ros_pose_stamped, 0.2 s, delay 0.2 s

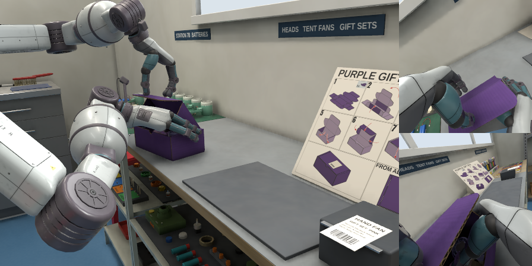R 742 -62 77, 76 28 -58, 35 -94 2, 115, tips 22 -10 153, 30 126 155, 6 126 154. L 716 29 197, -19 -3 -98, -97 -17 19, 61, tips 21 -17 153, 30 -99 155, 6 -98 155. Base. Camera 283 -1086 368, 44 86 -26, 88 -47 -6
right_pose: {position: {x: 0.7417, y: -0.0622, z: 0.0765}, orientation: {x: -0.875, y: -0.163, z: -0.451, w: 0.074}}
right_gripper: {position: 0.1155}
right_thumb: {thumb_x: 0.0216, thumb_y: -0.0099, thumb_z: 0.1531}
right_index: {index_x: 0.0299, index_y: 0.1262, index_z: 0.1547}
right_middle: {middle_x: 0.0057, middle_y: 0.1258, middle_z: 0.1544}
left_pose: {position: {x: 0.7158, y: 0.0293, z: 0.1973}, orientation: {x: 0.762, y: -0.641, z: -0.064, w: 0.072}}
left_gripper: {position: 0.0606}
left_thumb: {thumb_x: 0.0212, thumb_y: -0.0174, thumb_z: 0.1534}
left_index: {index_x: 0.0299, index_y: -0.0987, index_z: 0.1545}
left_middle: {middle_x: 0.0057, middle_y: -0.0981, middle_z: 0.1546}
base: {forward: 0.0000, left: 0.0000, turn_left: 0.000}

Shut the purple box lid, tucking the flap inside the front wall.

right_pose: {position: {x: 0.7426, y: -0.0643, z: 0.0730}, orientation: {x: -0.879, y: -0.164, z: -0.442, w: 0.074}}
right_gripper: {position: 0.1152}
right_thumb: {thumb_x: 0.0218, thumb_y: -0.0097, thumb_z: 0.1531}
right_index: {index_x: 0.0298, index_y: 0.1255, index_z: 0.1547}
right_middle: {middle_x: 0.0058, middle_y: 0.1253, middle_z: 0.1544}
left_pose: {position: {x: 0.7156, y: 0.0293, z: 0.1966}, orientation: {x: 0.762, y: -0.641, z: -0.064, w: 0.072}}
left_gripper: {position: 0.0602}
left_thumb: {thumb_x: 0.0212, thumb_y: -0.0184, thumb_z: 0.1534}
left_index: {index_x: 0.0299, index_y: -0.0989, index_z: 0.1544}
left_middle: {middle_x: 0.0058, middle_y: -0.0973, middle_z: 0.1542}
base: {forward: -0.0001, left: 0.0000, turn_left: 0.000}
